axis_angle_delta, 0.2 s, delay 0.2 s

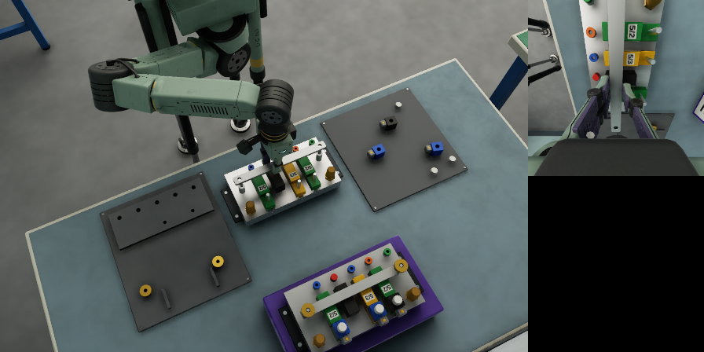R 583 -19 117, 0 -1 -100, 100 0 0, 20. Base. Camera 1079 -246 1149, -41 17 -90, 41 91 -2

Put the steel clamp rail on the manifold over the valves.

position: 0.0 0.3 -0.4; rotation: 0.98 0.16 -0.10 0.4; gripper: 0.0
base: 0.0 0.0 0.0
